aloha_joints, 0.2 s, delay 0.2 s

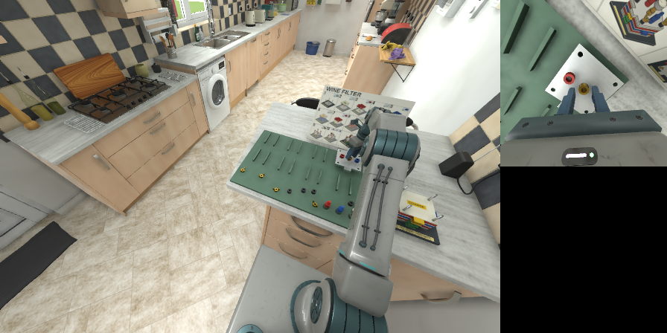R joints -1 58 -10 55 9 68 -51, 739 -34 65, 0 0 -100, 69 -72 0, 32. Torso joints 582. Base. Camera -6 182 670, 59 27 -76, 42 -91 0
[-0.023, 1.006, -0.169, 0.956, 0.159, 1.188, -0.892, 0.29, 0.582, 0.000, 0.000, 0.000]

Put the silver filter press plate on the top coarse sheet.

[-0.027, 1.020, -0.170, 0.967, 0.153, 1.160, -0.894, 0.29, 0.582, 0.000, 0.000, 0.000]
